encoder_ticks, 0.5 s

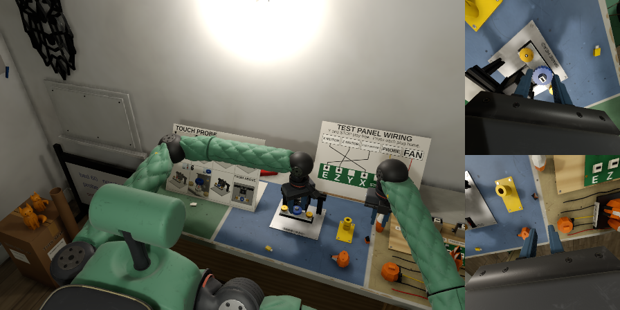R joints 138 95 -113 119 -81 113 -146, 504 -616 166, 0 0 -100, -12 -99 0, 23. L joints 98 -4 -85 94 98 -94 -46, 566 -341 106, 0 0 -100, -57 82 0, 39. Torso joints 508. Base. Camera -412 -417 1078, 76 25 -60, 27 -96 -5
3620,3128,759,3406,1126,3335,383,23,3167,1997,1086,3118,3164,981,1524,39,508,0,0,2048

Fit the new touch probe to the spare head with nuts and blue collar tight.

3621,3127,760,3405,1128,3337,383,23,3146,1995,1108,3118,3146,957,817,32,506,0,0,2048
